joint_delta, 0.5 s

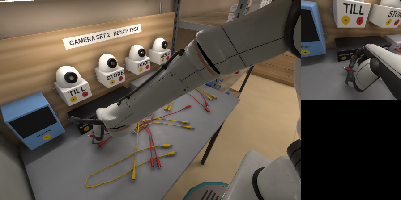R joints -31 27 109 -85 28 136, 684 295 830, 25 36 -90, 82 -58 0, 0, tips 25 52 154, 29 78 156, 9 63 89, -14 60 79, -31 59 72. Torso joints 438. Base. Camera 240 401 1344, 55 -55 -63, -71 -71 0

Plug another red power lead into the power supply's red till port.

R529353555675591316500t502517491i500483490m500501500r499501500l500500500 B500500500
